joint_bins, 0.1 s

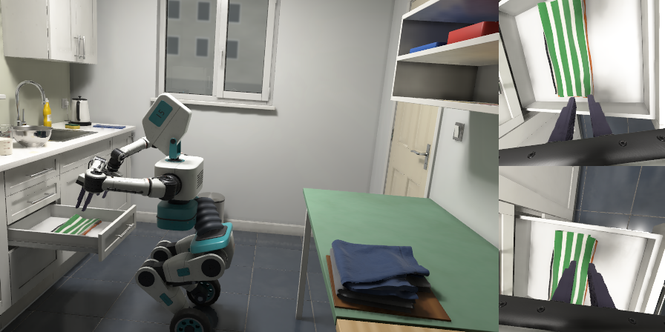R joints 119 34 -114 107 -91 69 -18, 525 -143 670, 38 -1 -93, -93 0 -38, 24. L joints 99 31 -90 104 78 -86 -17, 526 100 670, 38 0 -93, -93 1 -38, 24. Torso joints 24. Base. Camera -413 2005 1353, 5 -98 -20, -100 -6 7

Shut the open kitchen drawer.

129 129 129 132 130 130 130 42 129 131 129 131 129 127 127 49 128 128 128 128
